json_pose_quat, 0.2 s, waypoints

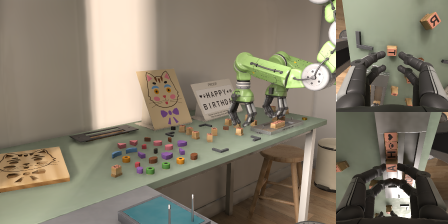R 332 -26 812, 0 7 -100, -99 14 1, 17, tips 19 -17 146, 18 16 146, -18 5 142, -18 -5 141. L 384 183 812, 0 0 -100, 100 3 0, 27, tips 18 21 147, 18 -22 147, -18 -22 147, -18 22 147. Base. Camera -296 1433 1170, 65 -73 -22, -75 -66 0
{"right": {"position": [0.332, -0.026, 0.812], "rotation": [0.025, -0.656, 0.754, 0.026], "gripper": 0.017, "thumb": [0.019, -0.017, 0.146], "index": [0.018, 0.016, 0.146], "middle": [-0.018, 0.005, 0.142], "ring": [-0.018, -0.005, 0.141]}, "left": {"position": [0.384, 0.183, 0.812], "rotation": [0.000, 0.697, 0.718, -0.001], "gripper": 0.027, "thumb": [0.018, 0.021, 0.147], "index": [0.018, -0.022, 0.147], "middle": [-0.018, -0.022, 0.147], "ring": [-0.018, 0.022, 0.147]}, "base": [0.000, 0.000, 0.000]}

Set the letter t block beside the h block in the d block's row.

{"right": {"position": [0.332, -0.027, 0.811], "rotation": [0.027, -0.656, 0.753, 0.023], "gripper": 0.003, "thumb": [0.018, 0.009, 0.133], "index": [0.020, -0.019, 0.127], "middle": [-0.018, -0.016, 0.129], "ring": [-0.018, 0.016, 0.129]}, "left": {"position": [0.384, 0.182, 0.811], "gripper": 0.028, "thumb": [0.018, 0.023, 0.147], "index": [0.018, -0.023, 0.147], "middle": [-0.018, -0.023, 0.147], "ring": [-0.018, 0.023, 0.147]}}
